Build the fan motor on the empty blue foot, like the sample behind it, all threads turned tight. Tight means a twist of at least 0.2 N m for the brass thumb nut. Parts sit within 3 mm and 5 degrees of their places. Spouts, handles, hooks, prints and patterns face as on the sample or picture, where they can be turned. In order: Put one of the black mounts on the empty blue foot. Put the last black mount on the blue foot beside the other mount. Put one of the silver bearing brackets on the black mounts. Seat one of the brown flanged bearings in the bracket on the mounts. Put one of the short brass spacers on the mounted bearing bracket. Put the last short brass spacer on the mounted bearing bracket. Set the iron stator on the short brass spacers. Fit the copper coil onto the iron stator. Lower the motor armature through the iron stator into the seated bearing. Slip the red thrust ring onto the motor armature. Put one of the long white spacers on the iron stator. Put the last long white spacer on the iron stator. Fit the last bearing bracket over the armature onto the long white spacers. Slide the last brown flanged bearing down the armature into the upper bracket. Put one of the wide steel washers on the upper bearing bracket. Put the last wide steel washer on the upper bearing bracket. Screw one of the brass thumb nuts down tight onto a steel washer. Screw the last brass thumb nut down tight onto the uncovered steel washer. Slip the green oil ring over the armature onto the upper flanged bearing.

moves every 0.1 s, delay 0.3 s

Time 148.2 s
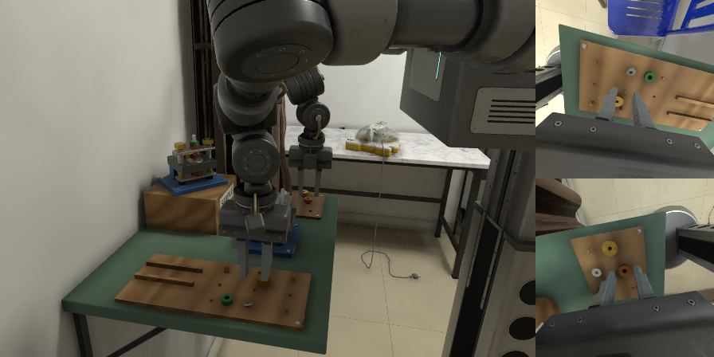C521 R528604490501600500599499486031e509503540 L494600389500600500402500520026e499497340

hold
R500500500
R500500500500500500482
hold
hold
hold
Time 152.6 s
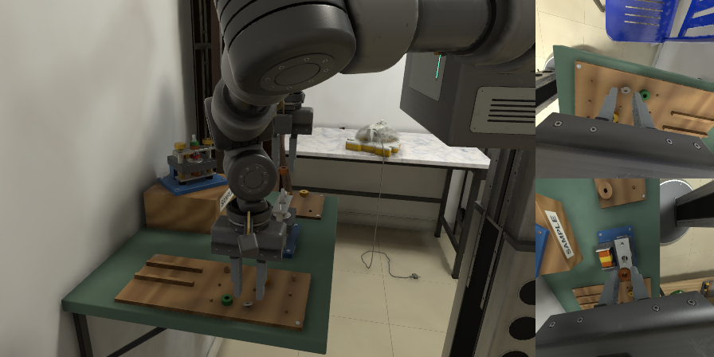C521 R508569442500600500599500486021e507475498 L493603383500600500402500520026e502499334

R500512500
R501509500
R500507500
R500504500
hold
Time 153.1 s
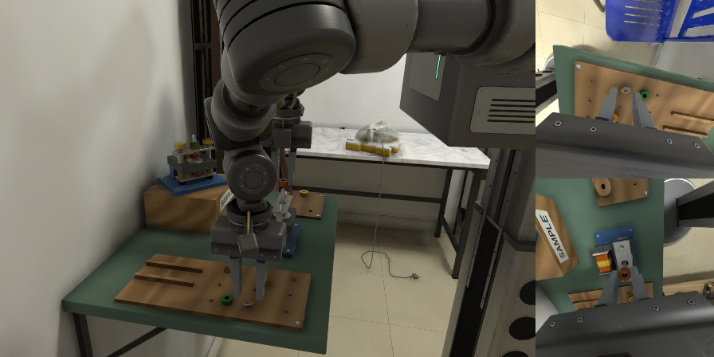C521 R508576442500600500599500486021e506481497 L493603383500600500402500520026e502499334

hold
hold
R500505500e501500496
R500511500
R500516500
R500517500
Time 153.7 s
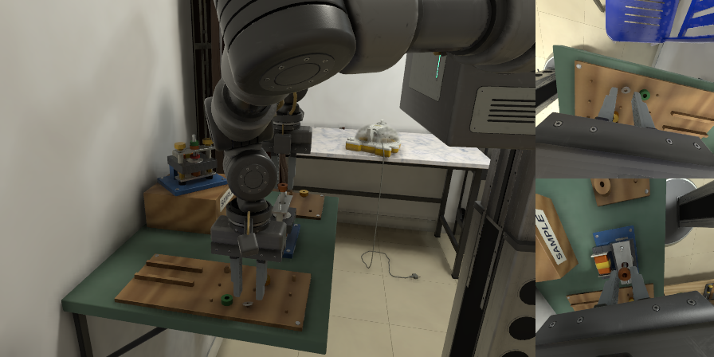C521 R508578442500600500599500486021e505482497 L493603383500600500402500520026e502499334

R500515501
R500510501
R501505500
hold
hold
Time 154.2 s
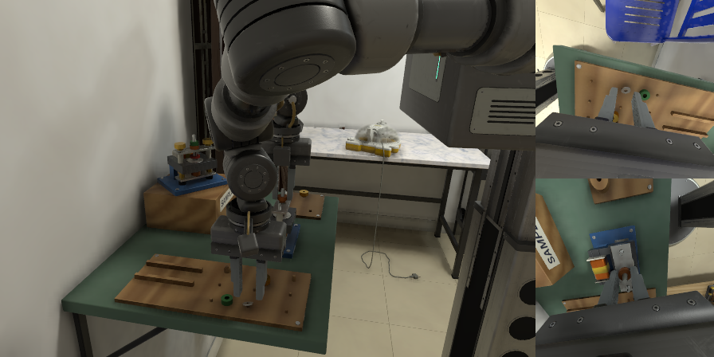C521 R508585442500600500599500486021e505487495 L493603383500600500402500520026e502499334

hold
R500501500500500500510
R500501500500500500505
hold
hold
R500498500
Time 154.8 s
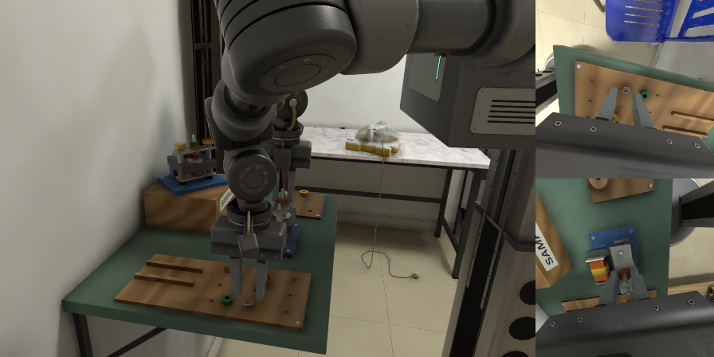C521 R508586442500600500599500486021e505487495 L493603383500600500402500520026e502499334

R501494500
R501491500
R500491500
R500493501
hold
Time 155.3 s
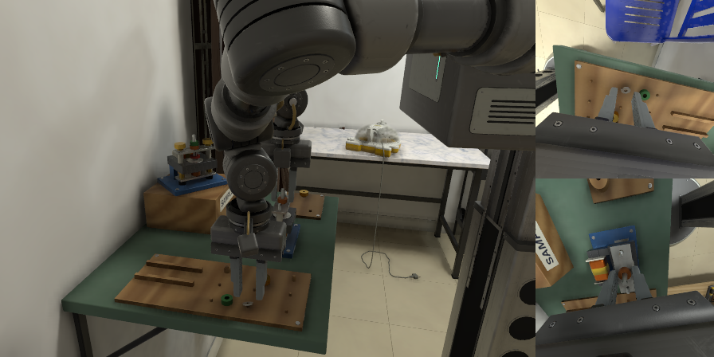C521 R508586442500600500599500486026e505487495 L493603383500600500402500520026e502499334

hold
R500500500
R500500500501500500483
hold
R500500500500500500500
hold
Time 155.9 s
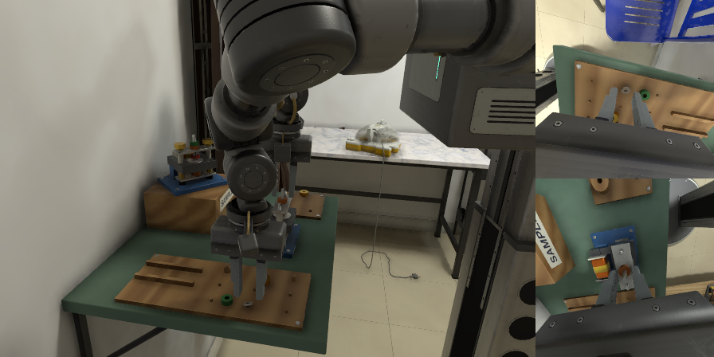C521 R508583442500600500599500486026e505485496 L493603383500600500402500520026e502499334

R500502500
R500505500
R500509500
R500512500
R500512500
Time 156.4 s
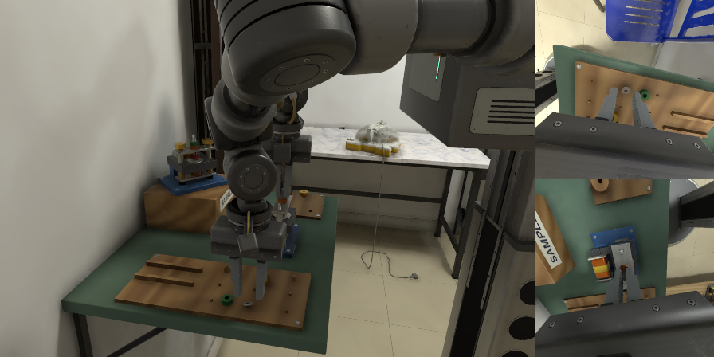C521 R508583442500600500599500486008e505485496 L493603383500600500402500520026e502499334

R501513501
R500514501
hold
hold
R500508501500500499512
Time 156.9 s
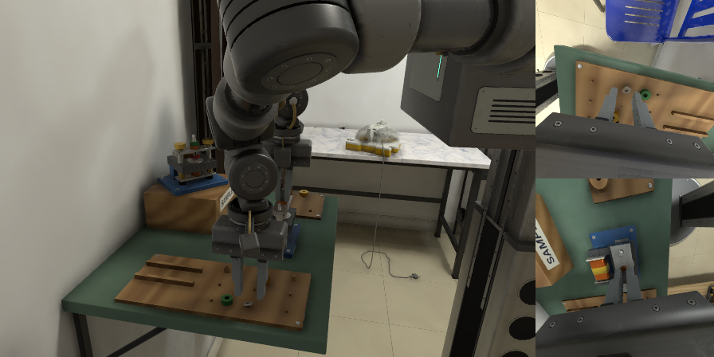C521 R508585442500600500599500486008e505487495 L493603383500600500402500520026e502499334

R500501501
R500490501
R501479502
R502478509e502480509
R504487519500500500507
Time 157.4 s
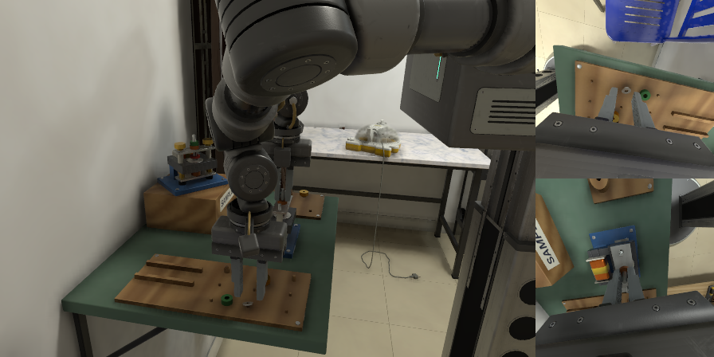C521 R508585442500600500599500486011e505487496 L493603383500600500402500520026e502499334

R505503533
R505514543500500500500
R505522549
R506524550
R507524551e502514545
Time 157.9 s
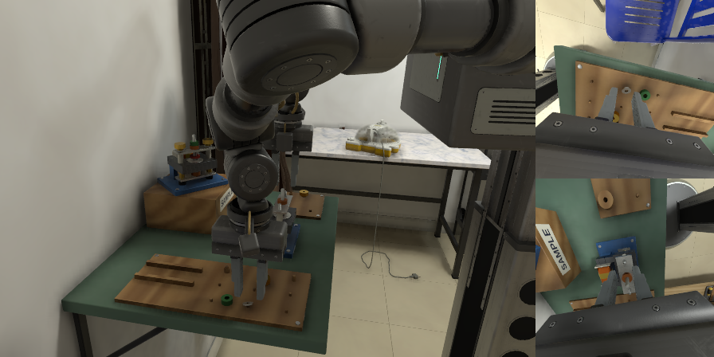C521 R510580451500600500599500486027e505482502 L493603383500600500402500520026e502499333

R508524550
R507523550
R507524548
R505521544
R505519535
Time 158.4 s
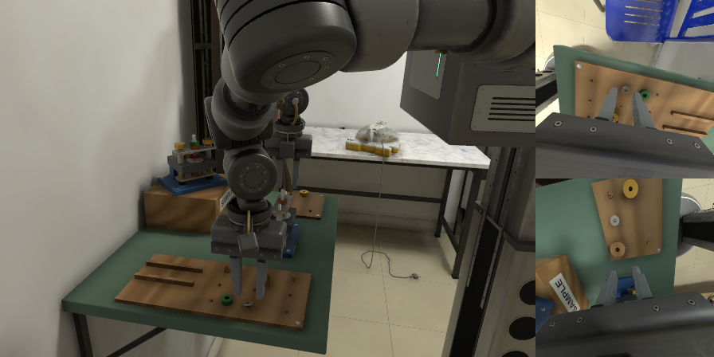C521 R513592475500600500599500486027e505489524 L493603383500600500402500520026e502498334

R504514524
R503509514
R500504506
hold
R500500500
